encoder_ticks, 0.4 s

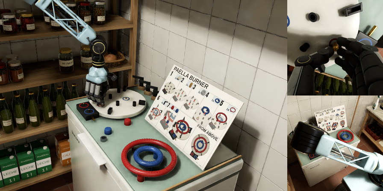R joints -58 62 -48 102 63 48 135, 670 268 927, 0 0 -100, -92 -39 0, 6, tips 0 -14 175, 30 12 176, 0 14 178, -30 10 176. Torso joints 651. Base. Camera 119 -906 1623, 51 73 -46, 83 -55 5
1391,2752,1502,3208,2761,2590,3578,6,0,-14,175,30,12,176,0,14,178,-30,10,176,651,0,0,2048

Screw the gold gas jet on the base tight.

1393,2753,1499,3210,2758,2588,3577,8,0,-16,175,30,12,176,0,16,178,-30,11,176,651,0,0,2047
